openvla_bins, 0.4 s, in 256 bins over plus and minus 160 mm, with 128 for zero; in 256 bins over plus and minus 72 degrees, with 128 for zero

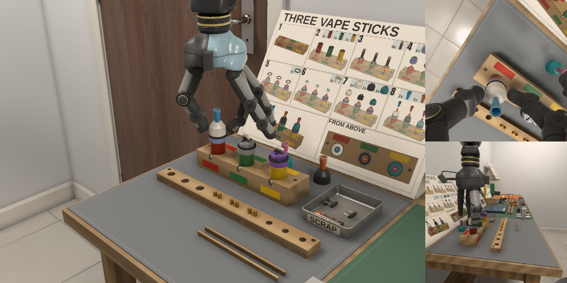R 9 -38 917, 4 91 42, 98 5 -20, 33, tips 0 -29 176, 30 98 175, 0 27 178, -30 104 173. Camera 448, -3 -91 -42

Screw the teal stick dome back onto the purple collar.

128 93 112 128 126 127 77 128 126 128 128 144 116 128 131 128 128 140 118
